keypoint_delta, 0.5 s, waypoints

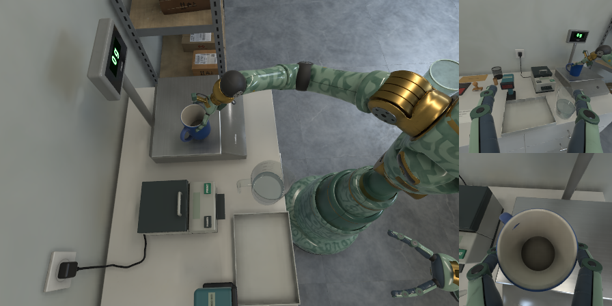R -126 642 374, -67 73 -13, -20 0 98, 72, tips 0 -40 97, 0 42 97. L 273 485 -18, -97 18 18, 19 2 98, 83, tips 0 50 96, 0 -49 97. Camera 1693, -4 93 37, 100 4 0

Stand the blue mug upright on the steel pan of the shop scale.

R501515500497500515502500486t500535495i500449487 L501500500499500500499500500
